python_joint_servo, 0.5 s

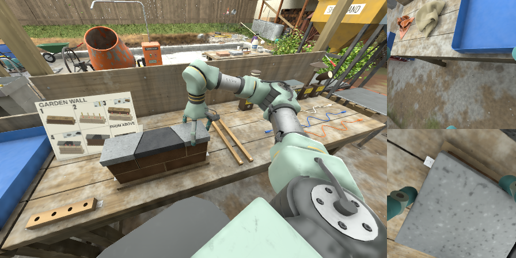R joints 89 55 -74 113 -132 131 116, 442 -285 991, 0 1 -100, 25 97 0, 112, tips 0 -52 148, 62 31 148, -64 32 149. L joints 119 -4 80 131 83 104 117, 374 569 1167, 67 47 -57, 37 -88 -29, 142, tips 0 82 146, 71 -41 147, -71 -41 147. Torso joints 330. Base. Head -33 41. Camera 97 -47 1373, 63 -41 -66, -55 -84 0
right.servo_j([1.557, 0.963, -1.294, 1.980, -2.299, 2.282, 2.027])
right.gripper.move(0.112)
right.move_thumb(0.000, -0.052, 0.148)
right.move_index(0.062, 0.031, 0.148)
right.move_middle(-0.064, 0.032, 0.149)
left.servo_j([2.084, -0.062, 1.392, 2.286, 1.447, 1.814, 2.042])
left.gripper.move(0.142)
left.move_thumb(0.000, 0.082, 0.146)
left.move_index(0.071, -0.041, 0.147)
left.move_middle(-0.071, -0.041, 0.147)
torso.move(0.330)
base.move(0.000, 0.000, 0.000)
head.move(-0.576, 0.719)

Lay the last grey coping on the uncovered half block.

right.servo_j([1.557, 0.965, -1.291, 1.981, -2.297, 2.279, 2.027])
right.gripper.move(0.105)
right.move_thumb(0.000, -0.055, 0.147)
right.move_index(0.063, 0.035, 0.151)
right.move_middle(-0.066, 0.038, 0.150)
left.servo_j([2.082, -0.063, 1.392, 2.285, 1.448, 1.814, 2.044])
left.move_thumb(0.000, 0.083, 0.146)
left.move_index(0.070, -0.041, 0.147)
head.move(-0.575, 0.719)
